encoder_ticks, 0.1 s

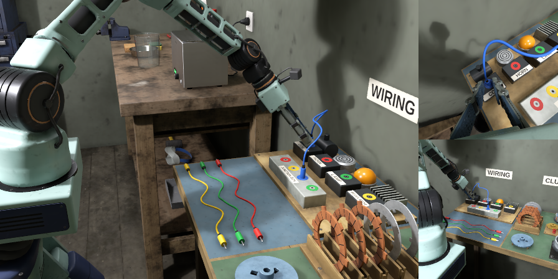R joints -51 53 -35 87 -6 21 59, 686 203 71, 57 -21 -79, -34 -94 0, 24. Torso joints 340. Base. Camera 190 -764 516, 21 90 -39, 97 -23 -1
1467,2650,1647,3044,1981,2289,2715,24,340,0,0,2048

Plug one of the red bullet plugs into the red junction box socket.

1449,2628,1638,3063,1979,2296,2718,24,341,0,0,2048
